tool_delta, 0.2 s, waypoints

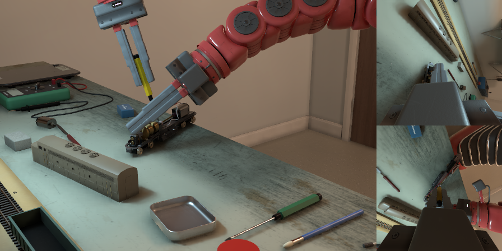R -82 183 803, 29 95 -14, 96 -28 5, 10. L -91 240 711, -78 57 -27, -61 -78 11, 0. Camera 1140, -1 32 95, 100 3 0

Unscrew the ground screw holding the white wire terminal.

R500501501500500374491 L500499501501500499500
